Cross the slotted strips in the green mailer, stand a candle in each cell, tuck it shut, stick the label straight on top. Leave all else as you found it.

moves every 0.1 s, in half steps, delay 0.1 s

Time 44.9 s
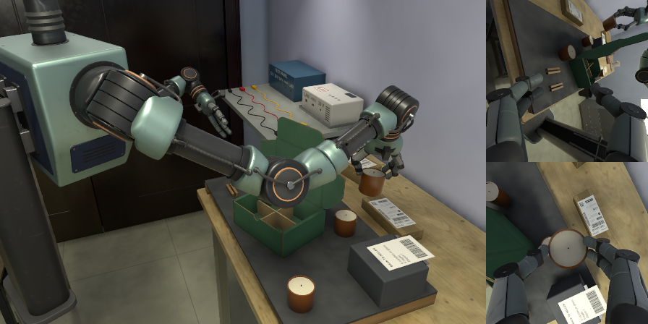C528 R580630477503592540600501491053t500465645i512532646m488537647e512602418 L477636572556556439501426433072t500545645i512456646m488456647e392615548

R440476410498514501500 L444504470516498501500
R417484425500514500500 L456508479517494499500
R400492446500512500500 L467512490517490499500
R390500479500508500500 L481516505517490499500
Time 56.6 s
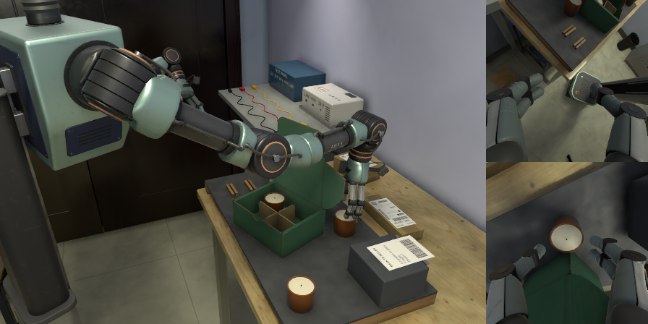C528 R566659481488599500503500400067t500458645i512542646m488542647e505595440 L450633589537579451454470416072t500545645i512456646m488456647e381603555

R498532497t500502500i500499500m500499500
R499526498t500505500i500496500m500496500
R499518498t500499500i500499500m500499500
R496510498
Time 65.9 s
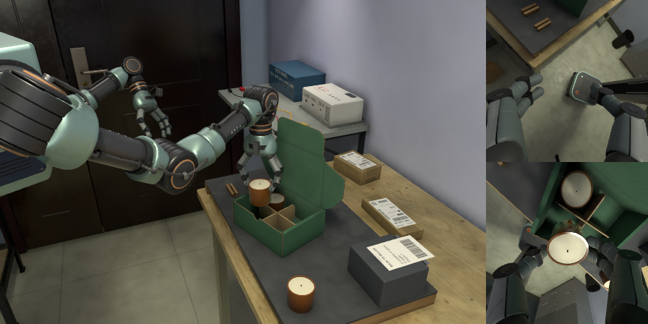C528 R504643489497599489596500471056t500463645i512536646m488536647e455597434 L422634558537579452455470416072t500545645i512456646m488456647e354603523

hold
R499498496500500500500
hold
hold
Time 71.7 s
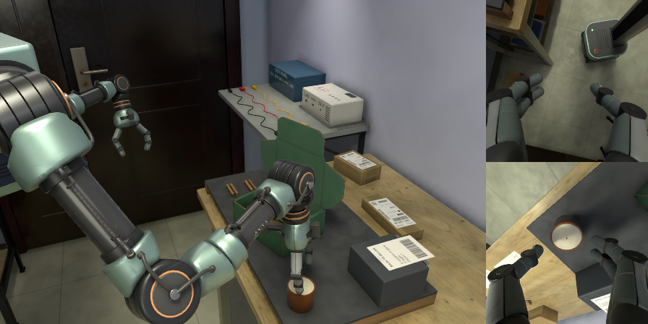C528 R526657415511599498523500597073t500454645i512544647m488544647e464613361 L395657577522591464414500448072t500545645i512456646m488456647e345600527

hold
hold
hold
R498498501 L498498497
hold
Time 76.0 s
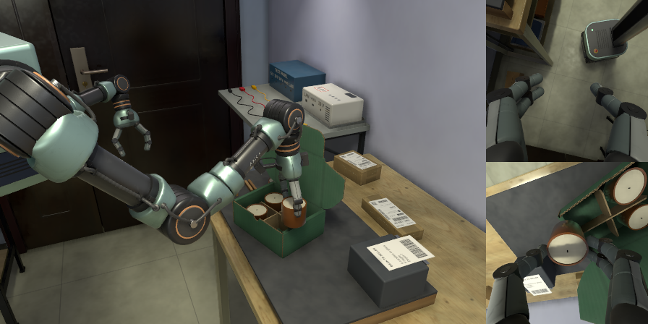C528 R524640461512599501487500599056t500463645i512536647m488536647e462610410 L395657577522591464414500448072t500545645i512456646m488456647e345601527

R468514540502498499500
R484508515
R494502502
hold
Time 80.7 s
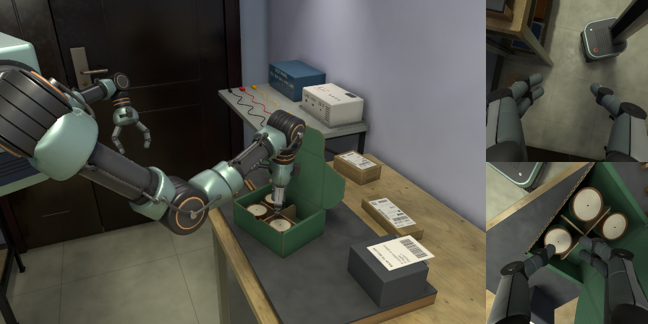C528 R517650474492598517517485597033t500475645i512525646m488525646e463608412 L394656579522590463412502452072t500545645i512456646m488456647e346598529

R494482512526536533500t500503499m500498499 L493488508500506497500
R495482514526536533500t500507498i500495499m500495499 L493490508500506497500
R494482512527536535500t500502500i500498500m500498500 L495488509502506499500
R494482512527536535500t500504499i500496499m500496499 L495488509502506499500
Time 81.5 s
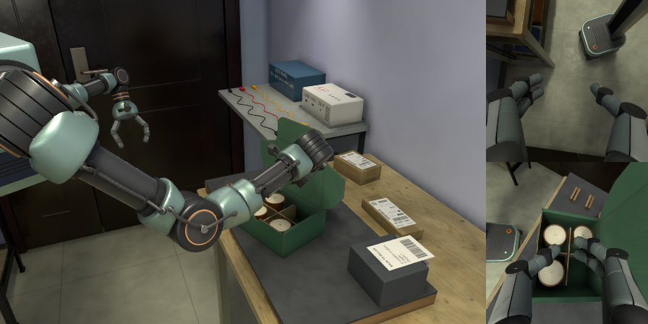C528 R515642481469574560571477566021t500480645i512519646m488519646e470609398 L393652584522590461409505460072t500545645i512456646m488456647e349592533

R495486509518526524500 L494492505502504499500
R495490504512516516500 L497494502
R496494501509508508500
L499496498
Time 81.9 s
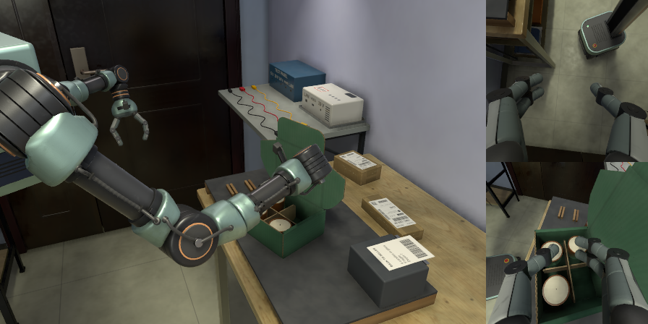C528 R514639484470560574585483549024t500479645i512520646m488520647e468611393 L392651586522590461408506462072t500545645i512456646m488456647e350589534

hold
hold
B500500499
R500498497 B504496492
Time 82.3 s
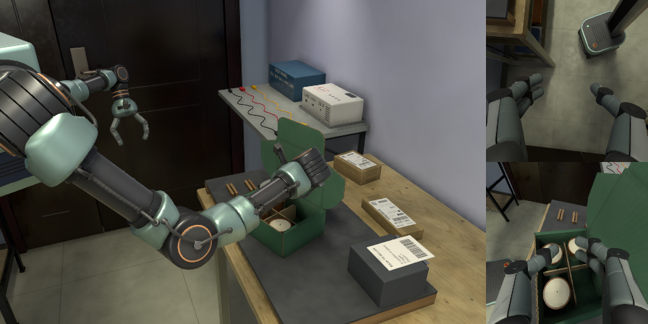C528 R514639484470558575586483548024t500479645i512520646m488520647e468612392 L392651586521590461408506462072t500545645i512456646m488456647e351589535

B511489479
B519480463
B525472449
B531465437
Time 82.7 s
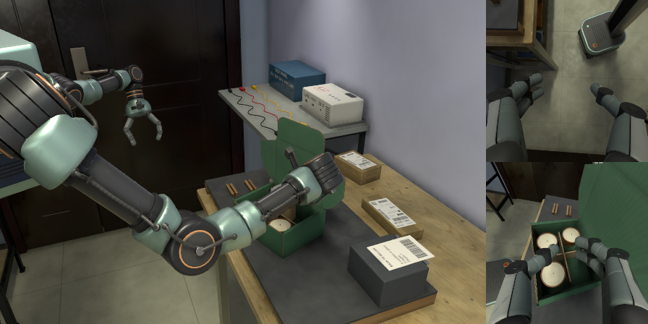C528 R528639470477559578590483540024t500479645i512520646m488520647e476611382 L416651583518589459405506471072t500545645i512456646m488456647e372589535

B535461430
R498498494500500500500 B537459424
B537458422
B535460426
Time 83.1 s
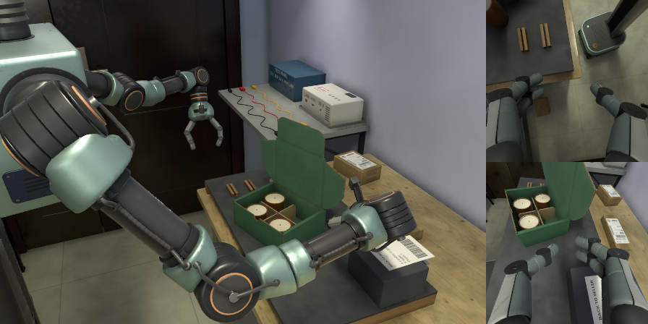C528 R561640432494559581597483520024t500479645i512520646m488520647e488612358 L475651566509590457401506492072t500545645i512456646m488456647e419589528

R493494498 B532463432
B528468440
B523475452
L492498499 B517483466
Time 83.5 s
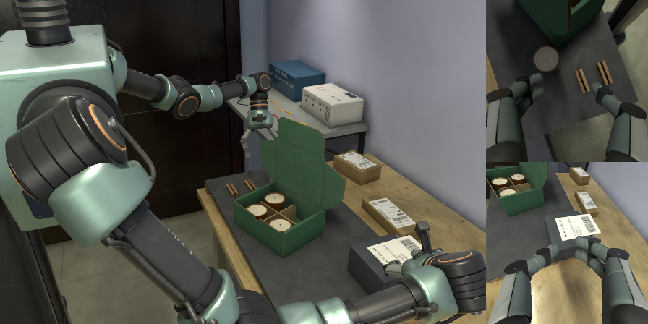C528 R579640395507559581599483503024t500479645i512520646m488520647e495612335 L517651542501590456401505509072t500545645i512456646m488456647e456589516

B508492483
hold
hold
hold
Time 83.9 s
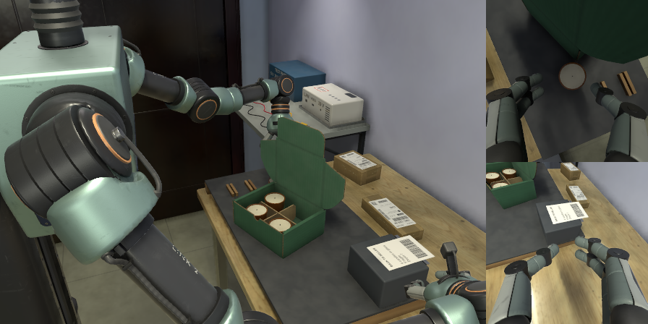C528 R581639389510558580599483500024t500479645i512520646m488520647e496612331 L524651538500590456401505512072t500545645i512456646m488456647e462590513

hold
hold
hold
hold
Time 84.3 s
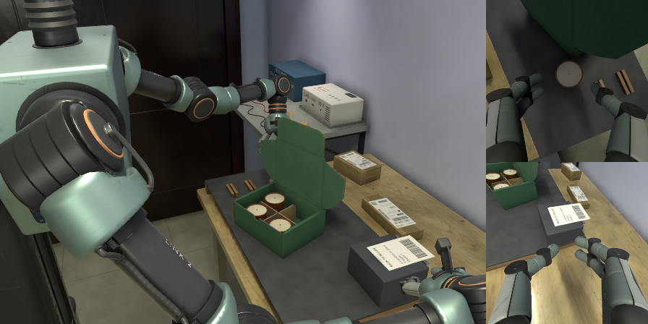C528 R581639390510559580599483500024t500479645i512520646m488520647e496612332 L524651538500590456401506512072t500545645i512456646m488456647e462589513

hold
hold
L492504493501496502500
L493512485502492503500
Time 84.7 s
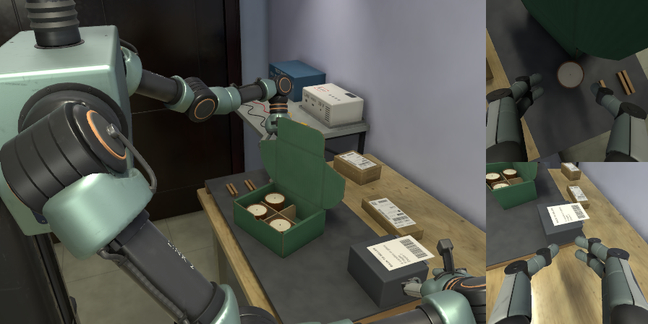C528 R580639390510559580599483500024t500479645i512520646m488520647e496612332 L523651538500590456401505511072t500545645i512456646m488456647e462590513

L494524472502486506500
L491526469502482506500
L491524472502482506500
L494514482501488504500
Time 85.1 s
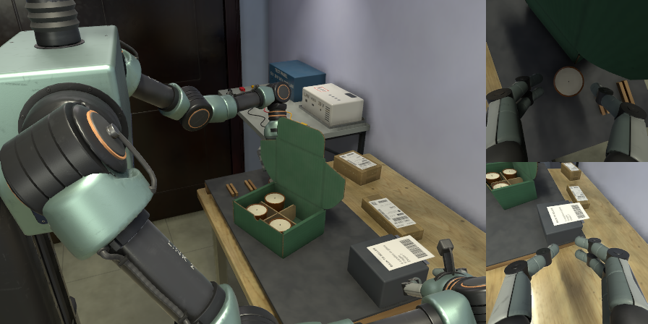C528 R581639390510559580599483500024t500479645i512520646m488520647e496612332 L522656533501591458400501501072t500545645i512456646m488456647e458595511

L497504490500494503500
hold
hold
hold
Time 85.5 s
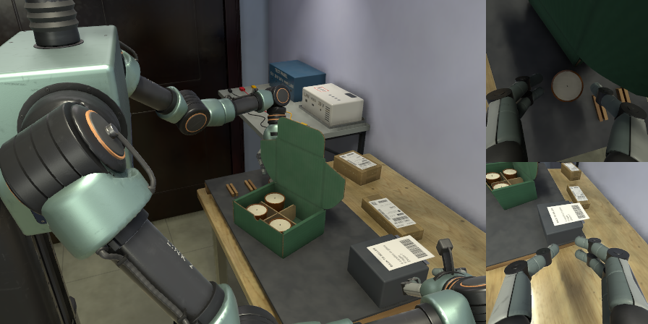C528 R581639390510559580599483500024t500479645i512520646m488520647e496612332 L522657532501591458400499497072t500545645i512456646m488456647e457598510

hold
hold
L496504498t500498500i500502500m500501500
L496514498t500494500i500504500m500504500
L496526498i500505500m500505500
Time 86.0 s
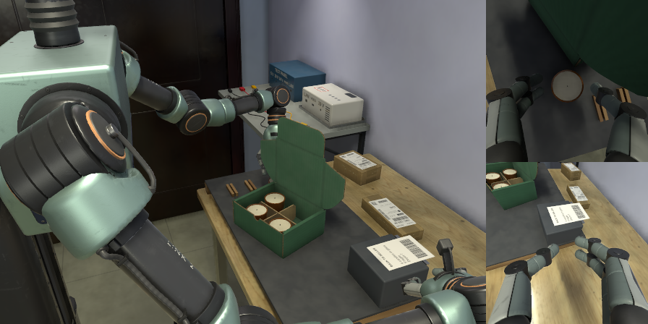C528 R581639390510559580599483500024t500479645i512520646m488520647e496612332 L522659532501591458400499497070t500544645i512457646m488457647e457598510

L497532500500500497500t500499500i500501500m500501500
L497532500t500496500i500504500m500504500
L496526498t500499500i500502500m500502500
L496516498t500496500i500503500m500503500
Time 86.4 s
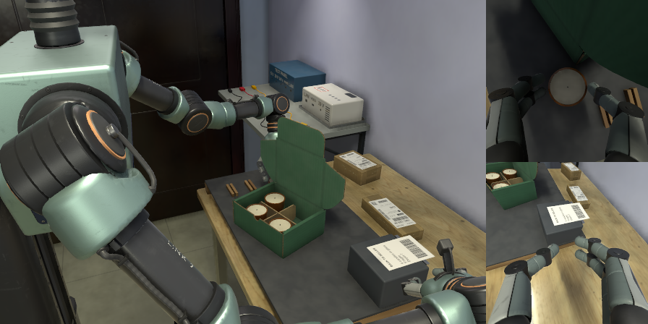C528 R581639390510559580599483500024t500479645i512520646m488520647e496612332 L522665532502591458400500497062t500539645i512461646m488461647e458597509

L497510500t500500501i500501500m500501500
Lt500501500
hold
hold
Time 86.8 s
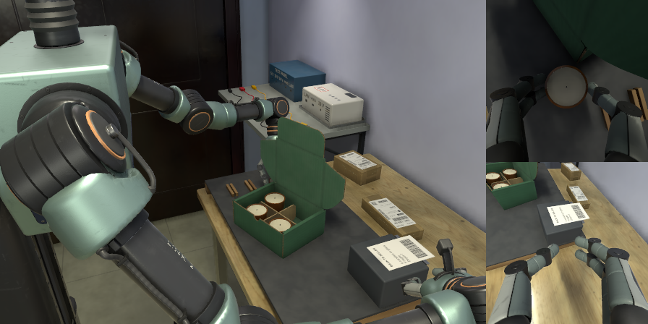C528 R581639390510559580599483500024t500479645i512520646m488520647e496612332 L522667532502591458400501497061t500540645i512461646m488461647e459597509

Lt500495500i500505500m500505500
hold
Li500505500m500505500
Lt500498500i500501500m500501500
Lt500494499i500504499m500504499
Lt500490498i500507499m500507499
Li500508499m500508499
Lt500489498i500509499m500509499
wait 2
L496492498m500508499
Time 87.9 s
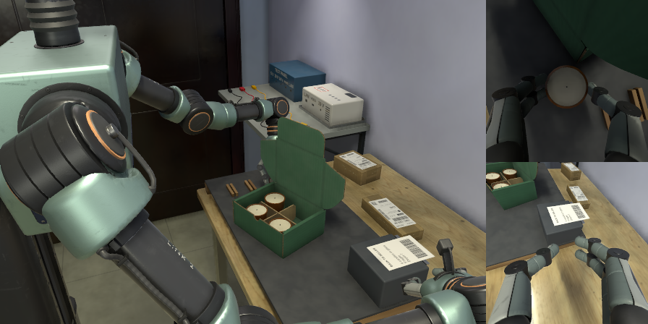C528 R581639390510559580599483500024t500479645i512520646m488520647e496612332 L522667532502591458400501497056t500537645i512464646m488464647e459597509

L494484502501496502500
L484468515501484502500
L470454530501468504500
L446442544502452506500
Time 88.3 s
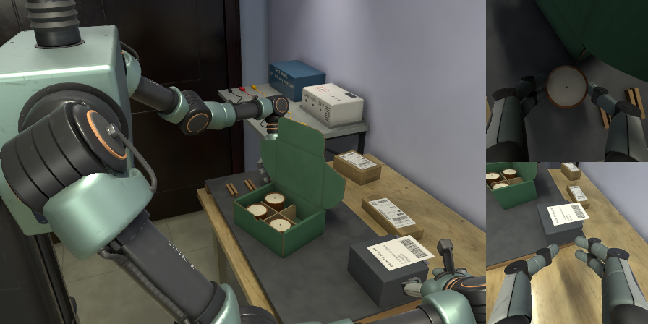C528 R581639390510559580599483500024t500479645i512520646m488520647e496612332 L521664533503591458400500493056t500537645i512464646m488464647e456598510

L431438545503442508500
L417446524503444508500
L414452496503452508500
L416458464504464505500
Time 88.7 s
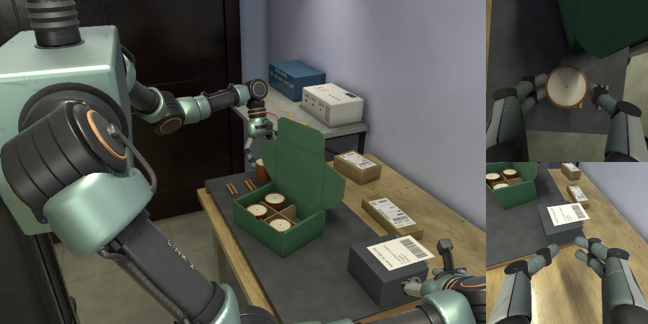C528 R581639390510559580599483500024t500479645i512520646m488520647e496612332 L507653542514592464411495454056t500537645i512464646m488464647e427600521

L422458439502470503500
L439462418501476502500
L459464411501482502500
L484466404502482499500
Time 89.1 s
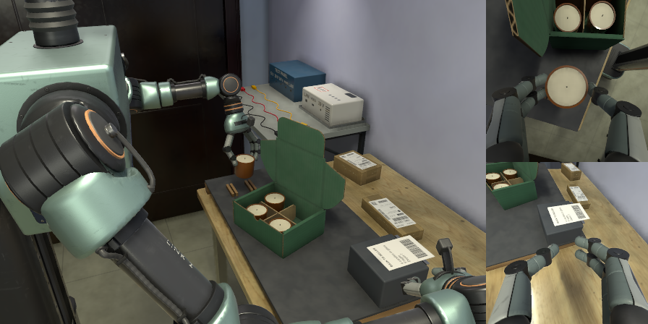C528 R580639390510559580599483500024t500479645i512520646m488520647e496612332 L493645529518594470423495437056t500537645i512464646m488464647e403584530

L507468404500480497500
L532472404499474496500
L552476407501468494500
L565482414501464494500
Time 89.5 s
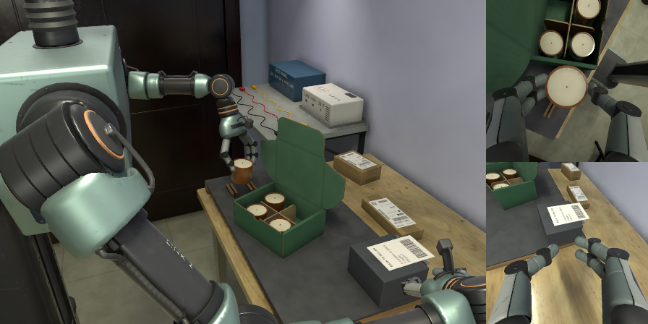C528 R581639390510559580599483500024t500479645i512520646m488520647e496612332 L496640510524594474433496426056t500537645i512464646m488464647e403592526

L571490422501460494500
L575498430501458494500
L577504436499454493500
L578510440499452493500
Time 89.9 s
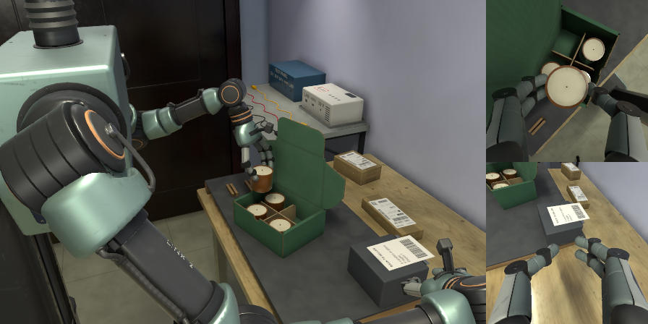C528 R581639390510559580599483500024t500479645i512520646m488520647e496612332 L509639497532593482453499412056t500537645i512464646m488464647e416613507

L576518444501448494500
L578522444501448494500
L563518454501456494500
L541512471502470496500
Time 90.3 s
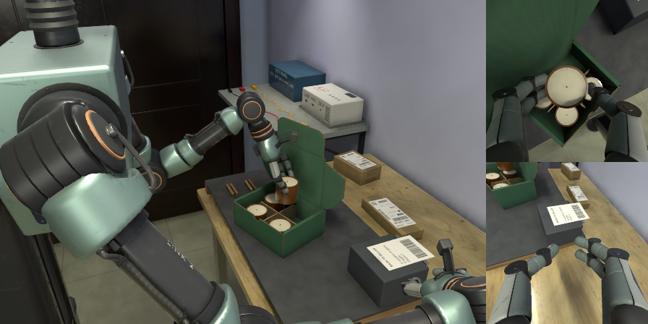C528 R581639389510559580599483500024t500479645i512520646m488520647e496612332 L528643484541591496491499400056t500537645i512464646m488464647e436626468

L519506488
L503500498500496497500
hold
hold
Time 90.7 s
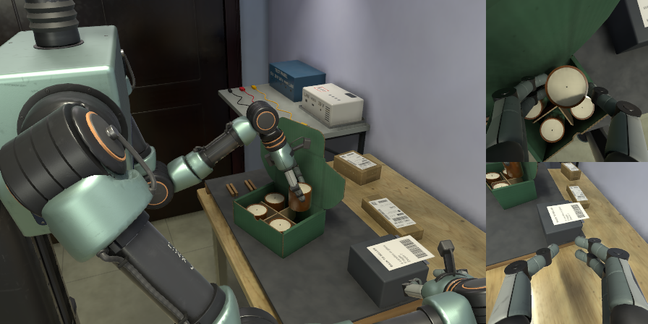C528 R581639389510559580599483500024t500479645i512520646m488520647e496612332 L532644482543590500501500400056t500537645i512464646m488464647e437626463

L498498501500500500500
hold
L497500500
L497506500500498500500
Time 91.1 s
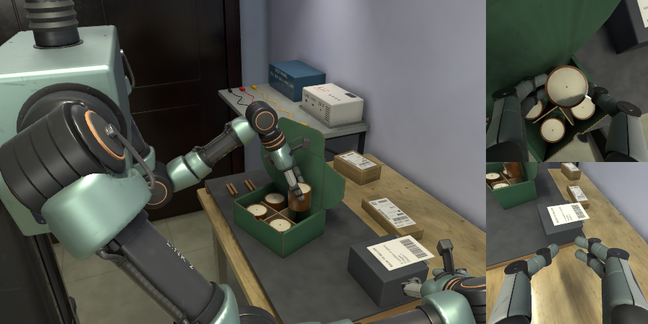C528 R581639389510559580599483500024t500479645i512520646m488520647e496612332 L532644482543590500501500400056t500537645i512464646m488464647e438626463

L498516501
L498526501500498500500
L497534500500498500500
L497538500500496500500
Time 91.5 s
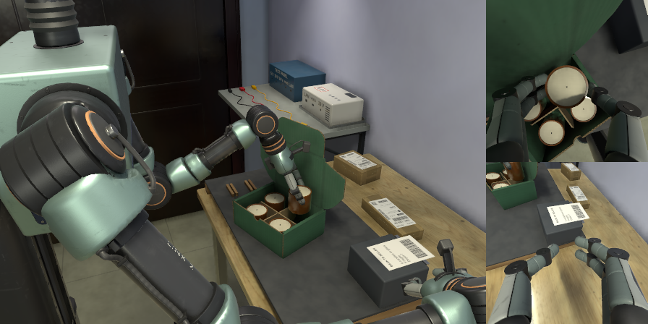C528 R581639389510559580599483500024t500479645i512520646m488520647e496612332 L532648482542591501502500400056t500537645i512464646m488464647e436626462

L497540500
L497542500
L497540500
L496536501
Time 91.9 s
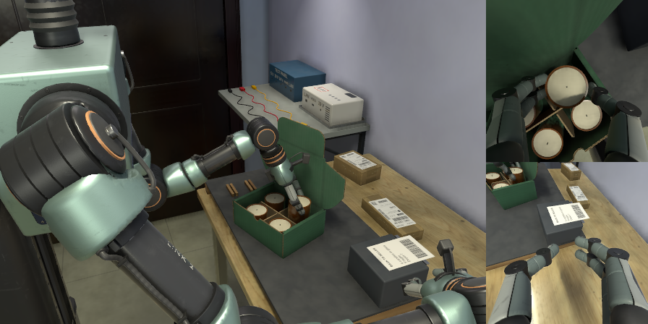C528 R581639389510559580599483500024t500479645i512520646m488520647e496612332 L532656482542591502504500400056t500537645i512464646m488464647e434627461

L497528502
L498520501
L497514500
L497508500
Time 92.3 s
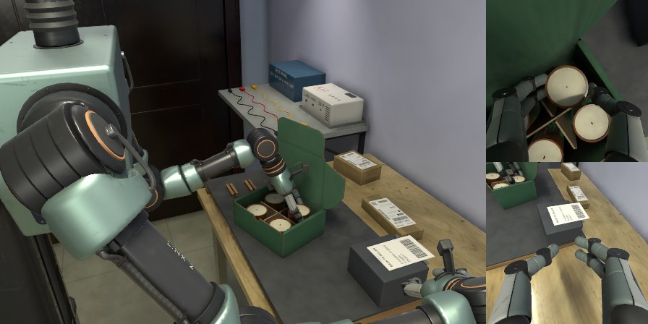C528 R581639389510559580599483500024t500479645i512520646m488520647e496612332 L532663482542591502503500400056t500537645i512464646m488464647e432627461

L497504500t500495500i500504500m500504500
Lt500499500i500501500m500500501
Lt500502500i500499500m500498500
Lt500502500i500498500m500498500
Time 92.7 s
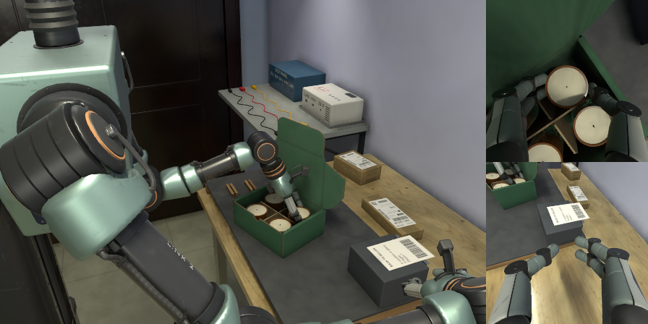C528 R581639389510559580599483500024t500479645i512520646m488520647e496612332 L532665482542591502503500400057t500538646i512464647m488464647e432627461

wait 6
L498498501
hold
hold
hold
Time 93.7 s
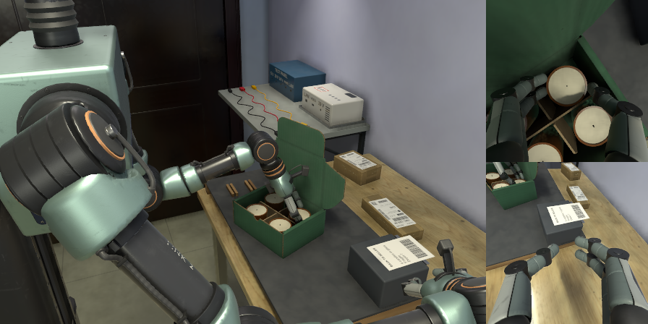C528 R581639389510559580599483500024t500479645i512520646m488520647e496612332 L532665482542591502503500400061t500540646i512462647m488462647e432627461

L498494501
L498490501
L500478500
L499466498t500496500i500504500m500504500
L498454494498504497500t500489500i500510500m500505500
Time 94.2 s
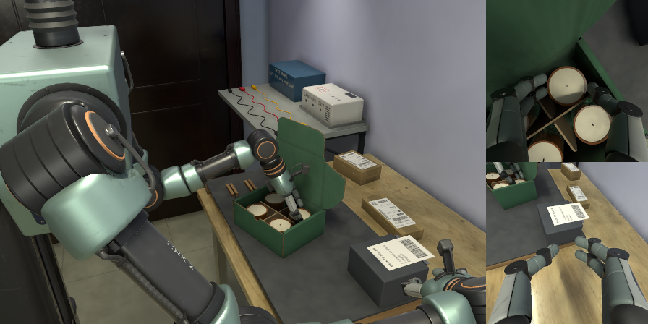C528 R581639389510559580599483500024t500479645i512520646m488520647e496612332 L532662482542591502503500400061t500540646i512462647m488462647e433627461

L496450488496508495500i500505500m500505500
L493452478494514489500t500495500i500505500m500505500
L490458467491520482500t500497500i500504500m500506500
L492466466490526477500i500501500m500501500
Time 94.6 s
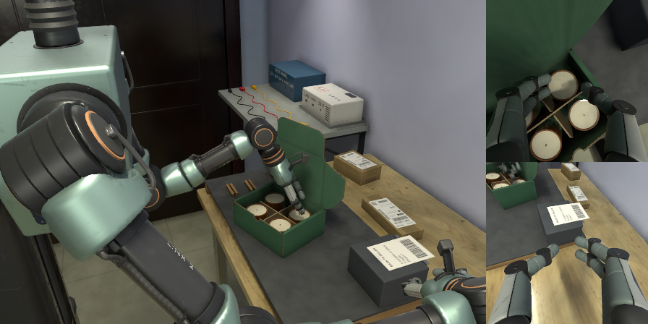C528 R581639389510559580599483500024t500479645i512520646m488520647e496612332 L532653480546589497498498400046t500530646i512468647m488467647e432627461

L495470471490526477500t500495499i500503499m500503499
L498478481492520483500t500499500i500501500
L500484490494514489500i500502500m500503500
L502490496498508494500
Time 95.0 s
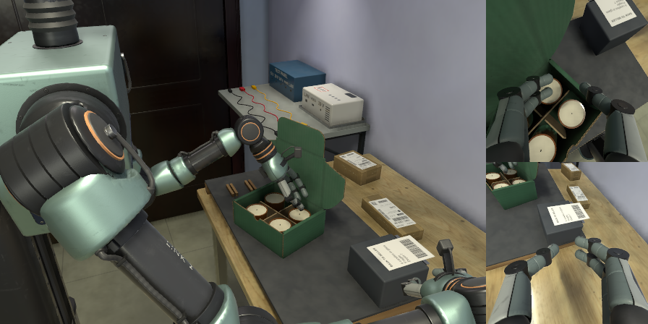C528 R581639389510559580599483500024t500479645i512520646m488520647e496612332 L531647473556581484481493402040t500527645i512471646m488470646e426628464

L499496498
hold
hold
B500500501
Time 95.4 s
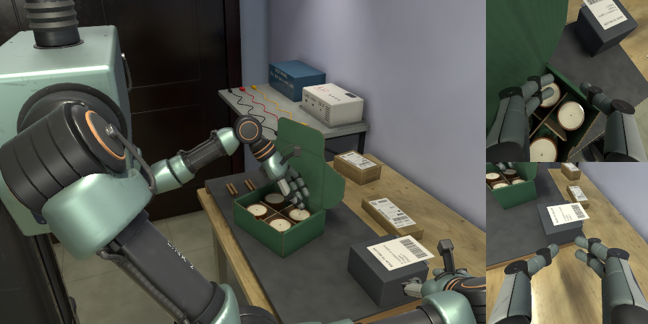C528 R581639389510559580599483500024t500479645i512520646m488520647e496612332 L532646473558579481478493403039t500528646i512472647m488472647e425628466

B497500508
B492500523
B486500540
L493496501499500498500 B480499554
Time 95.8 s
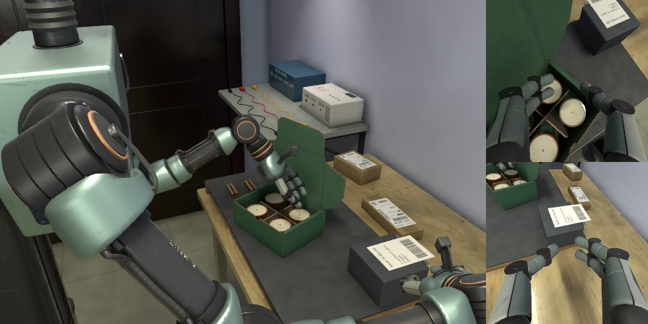C528 R580640393508559581599483503024t500479645i512520646m488520647e496612334 L529647475558580483480493402039t500528646i512472647m488472647e422628466

B476499565
B474499572
B474499575
B474499573
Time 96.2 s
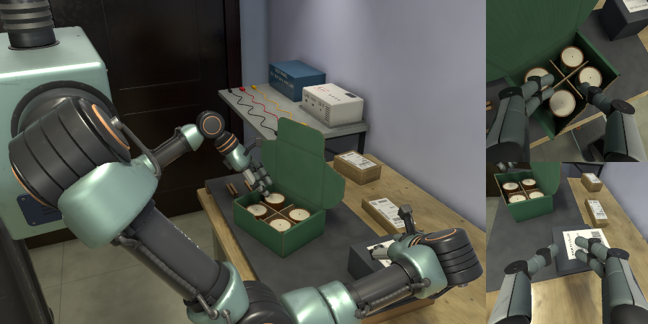C528 R567639423492559581596483522024t500479645i512520646m488520647e498612349 L501646493561579494500493400039t500528646i512472647m488472647e396628462

B477499566
B481499555
B486500541
B492500524
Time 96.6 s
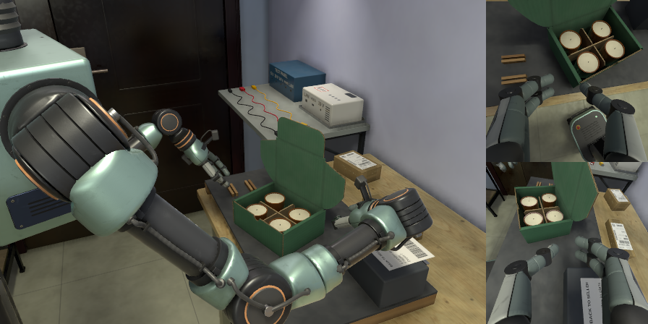C528 R552639446478559578591483539024t500479645i512520646m488520647e497612361 L475646503561579505517493402039t500528646i512472647m488472647e378628455

hold
hold
hold
hold
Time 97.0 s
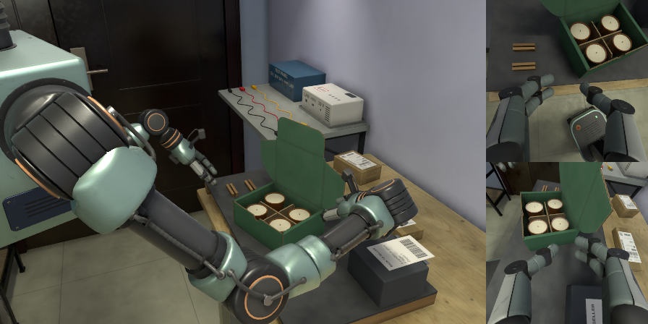C528 R550639449476559577590483541024t500479645i512520646m488520647e497611362 L471646505561579507520493402039t500528646i512472647m488472647e377628454

hold
hold
R500494503501502502500 L503494508501504494500t500495500i500505500m500506500
R506494508504502505500 L517490519500510490500
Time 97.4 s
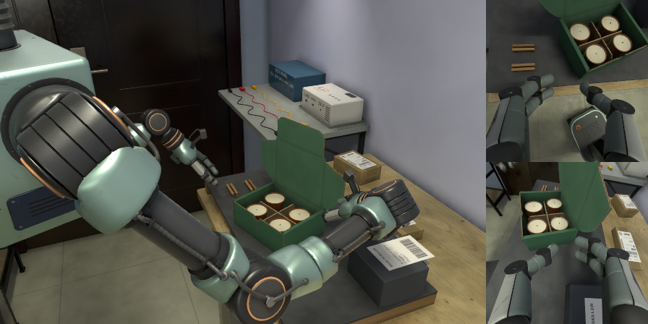C528 R550639449476559577590483541024t500479645i512520646m488520647e497612362 L471646504561579507520493402039t500528646i512472647m488472647e376628455

R515492516507506509500 L537486537500520480500t500495500i500505500
R519492521511508511500 L552480551499528473500t500498500i500502500m500501500
R522488526513510513500 L558476562500534467500t500496499i500503499m500503499
R522486526514508515500 L560472565500536464500t500498500i500503500m500502500
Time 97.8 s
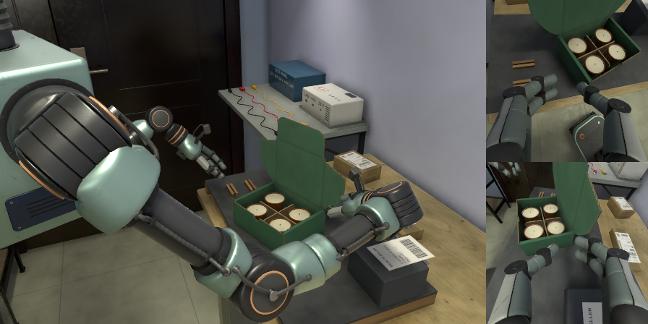C528 R553638452475554581592486537024t500479645i512520646m488520647e499610364 L478644511570571498507491401029t500523646i512477647m488478647e376626466

R521486524514508515500 L559472563500536464500t500497499m500503499
R523488523514510515500 L563470562500534464500t500494498i500505499m500505499
R522488521513510513500 L560472558500532467500t500499500i500501500m500501500
R519488518510508513500 L553476552500530470500t500501501
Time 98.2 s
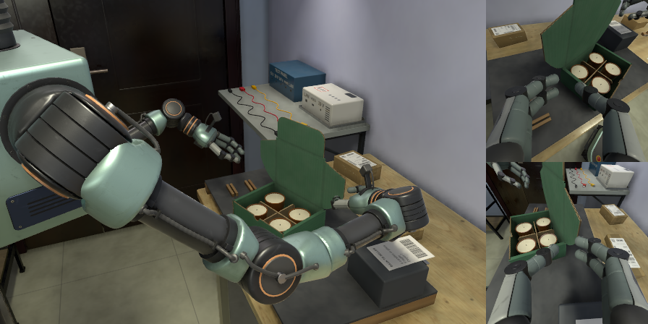C528 R558635458476542587595494529024t500479645i512520646m488520647e503605369 L493638525583550477477493403020t500519644i512481646m488481646e388616486

R515490516509506511500 L543482543500524474500
R511490514507506509500 L535484536501520479500
R506492508 L523488523502514486500
R502494503504504502500 L511490511501508492500
